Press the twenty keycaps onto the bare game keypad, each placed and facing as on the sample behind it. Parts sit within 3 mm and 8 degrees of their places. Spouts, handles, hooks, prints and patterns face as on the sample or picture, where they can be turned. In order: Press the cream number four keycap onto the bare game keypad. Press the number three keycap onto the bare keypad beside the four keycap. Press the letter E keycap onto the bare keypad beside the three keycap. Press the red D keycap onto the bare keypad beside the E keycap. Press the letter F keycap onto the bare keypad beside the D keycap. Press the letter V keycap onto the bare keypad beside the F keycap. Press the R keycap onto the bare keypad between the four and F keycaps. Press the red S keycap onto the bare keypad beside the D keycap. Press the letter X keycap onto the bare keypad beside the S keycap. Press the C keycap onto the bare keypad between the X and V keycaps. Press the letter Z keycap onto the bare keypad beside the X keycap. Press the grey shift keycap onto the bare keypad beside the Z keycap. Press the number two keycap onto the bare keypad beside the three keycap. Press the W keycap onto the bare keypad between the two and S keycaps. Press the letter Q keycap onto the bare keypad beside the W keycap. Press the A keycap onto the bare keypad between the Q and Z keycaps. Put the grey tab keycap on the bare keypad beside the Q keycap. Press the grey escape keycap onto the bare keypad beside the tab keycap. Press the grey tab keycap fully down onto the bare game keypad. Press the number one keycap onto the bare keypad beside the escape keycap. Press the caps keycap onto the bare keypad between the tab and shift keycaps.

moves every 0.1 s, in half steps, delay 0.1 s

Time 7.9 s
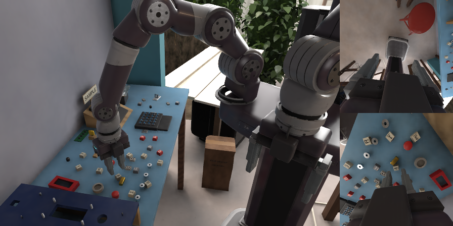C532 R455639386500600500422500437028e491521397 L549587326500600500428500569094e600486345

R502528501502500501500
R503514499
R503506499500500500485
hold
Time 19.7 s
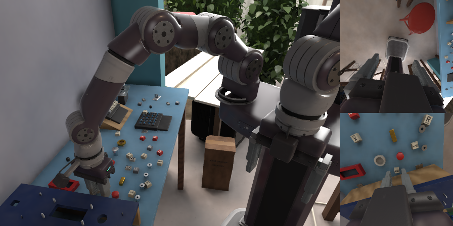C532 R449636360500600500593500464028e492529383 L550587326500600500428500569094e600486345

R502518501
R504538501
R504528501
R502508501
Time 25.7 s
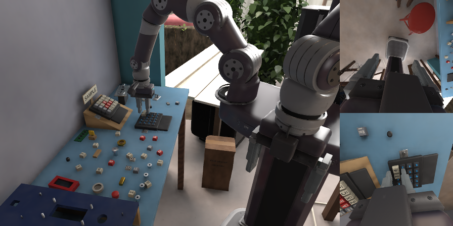C532 R471638476500600500598500480026e500521455 L550587326500600500428500569094e600486345

hold
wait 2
R503496499500500500507
R503490499
R503486499
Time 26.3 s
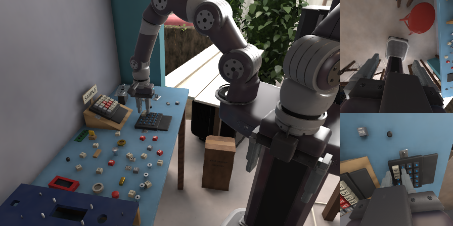C532 R471638476500600500598500480028e500521455 L550587326500600500428500569094e600486345

hold
hold
R500498500
hold
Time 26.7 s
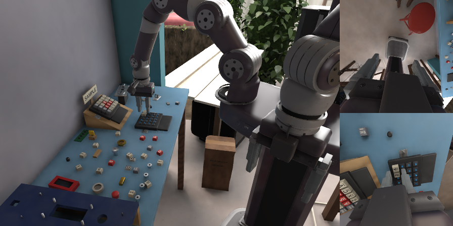C532 R471637476500600500598500480028e500520454 L550587326500600500428500569094e600486345

hold
R503498499
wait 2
R501500492502500501479
R499500485
R500502487
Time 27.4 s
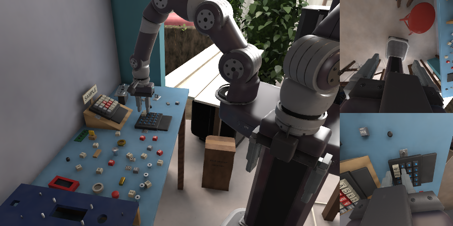C532 R470637475500600500598500480017e500520454 L550587326500600500428500569094e600486345

R502504494
R503506497
R503506499498498499500
R501504498500492500500
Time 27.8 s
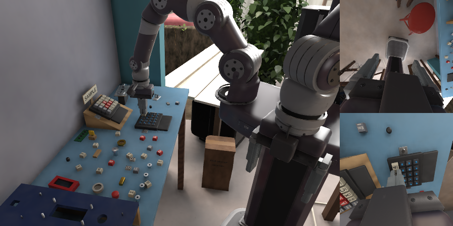C532 R470638474500600501598500480004e499520453 L550587326500600500428500569094e600486345

R501504498500488500500
R503510499500490500500
R502518501
hold
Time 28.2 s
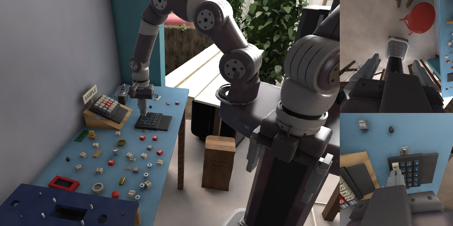C532 R470638474500600500599500486004e499521453 L550587326500600500428500569094e600486345

hold
hold
R503494491498494499500
R508474475498488499523
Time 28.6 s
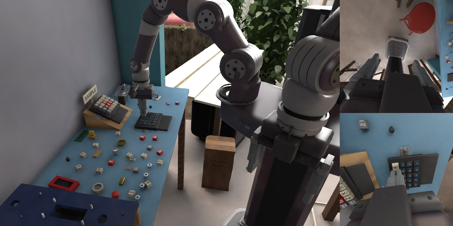C532 R470638474500600501599500487004e499521453 L550587326500600500428500569094e600486345

R516468446499472502500
R527476414499454502500
R536488390500442500500
R539496380500436500500
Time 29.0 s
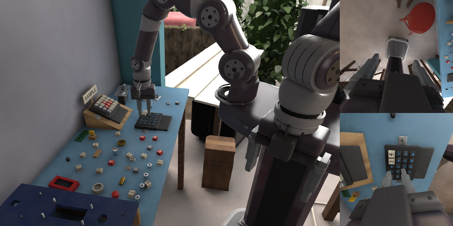C532 R473634463499600500600501507027e501514446 L549587326500600500428500569094e600486345

R540500376500432500500
R539500374498430499500
R538498376498432499500
R540498376498434499500
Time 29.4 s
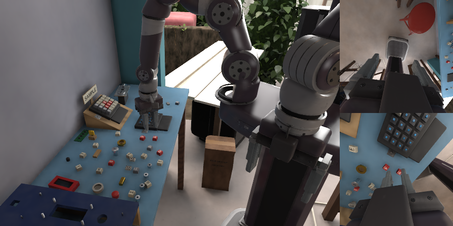C532 R481634436499600501584500554027e501510430 L549587326500600500428500569094e600486345

R539498378498434499500
R538500384498436499500
R531512403498448499500
R521524431500462500500
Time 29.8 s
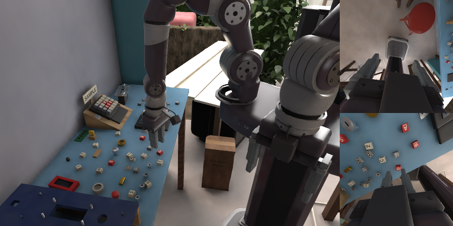C532 R488634410499600500549500587027e503508411 L550587326500600500428500569094e600486345

R511526462500478500500
R503522486
R503512497
hold
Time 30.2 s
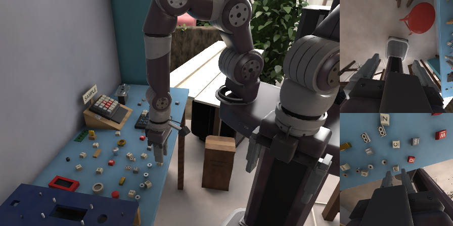C532 R491640400500600500533500594027e502513403 L549587326500600500428500569094e600486345

R502500501
R502500501
hold
hold
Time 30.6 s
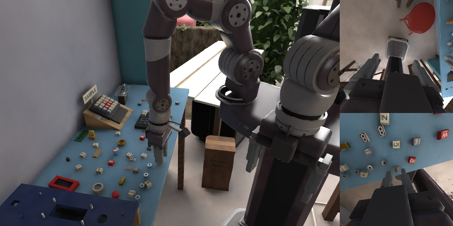C532 R491640400500600500533500594027e501514403 L550587326500600500428500569094e600486345

R503516499
R503530499e492532497 Le499500502
R502526501e496524499
R502512501500500500485e498512499
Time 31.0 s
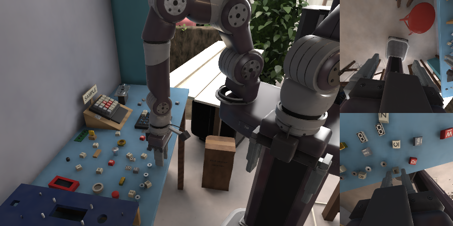C532 R491644400500600500533500594027e500517402 L550587326500600500428500569094e600486345

Re500502500
hold
hold
hold
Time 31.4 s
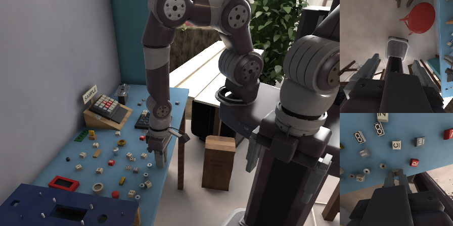C532 R491645400500600500533500594017e500519402 L549587326500600500428500569094e601486345

R502498501500500500495
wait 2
R502480507
R497458520e501462517 Le500498500
R490444549500498500500e488446540 Le502498501
R484444579500496500500e479446567 Le500502500
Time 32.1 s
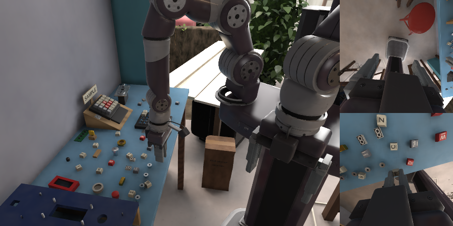C532 R490640403500600500533500594017e501515404 L550587326500600500428500569094e601486345

R479464605500494500500e478466590 Le500504500
R471484621500492500500
R467492628500492500500
R467490628500494500500e518502597 Le498494499
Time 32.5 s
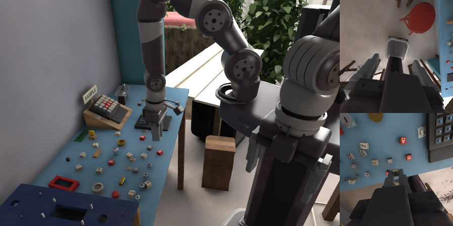C532 R486635426500600499528501596017e495508422 L549587326500600500428500569094e601487345

R467490628500494500500e527506589
R467492626499492502500e524510584
R474498624502492501500e515516575
R477500617502494501500e513520566
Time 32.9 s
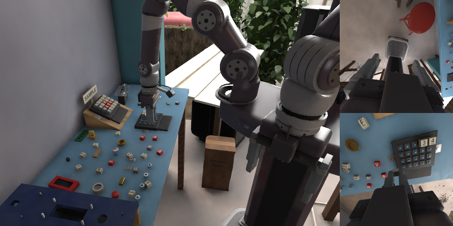C532 R480634454500600499523501597017e499509442 L550587326500600500428500569094e600486345

R483502593502496501500e508520551
R488506566e503520535
R494508536504498501500e498516518
R498508512e497510508
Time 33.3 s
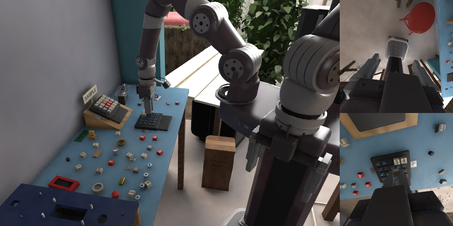C532 R477635472500600499520501598017e501514454 L550587326500600500428500569094e601486345

Re497506503
hold
hold
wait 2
R500500500
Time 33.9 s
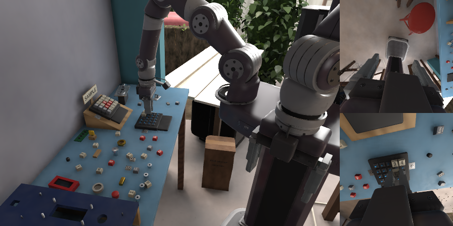C532 R476636472499600500520500598017e500515455 L550587326500600500428500569094e601486345

hold
hold
hold
R503506499500500500490
R504514499
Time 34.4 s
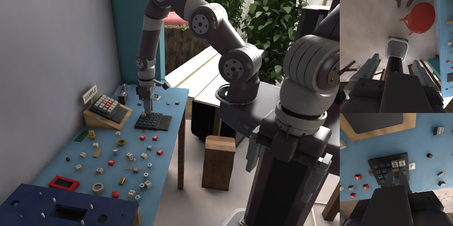C532 R476636472499600500520500598017e500515455 L550587326500600500428500569094e601486345

R503516499
R503514499
R503516499
R503518499
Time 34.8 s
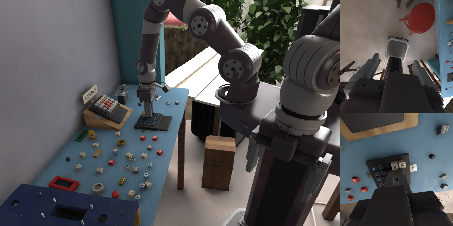C532 R476640472500600500520500598016e499518456 L550587326500600500428500569094e601486345

R503516499
hold
hold
R503520499
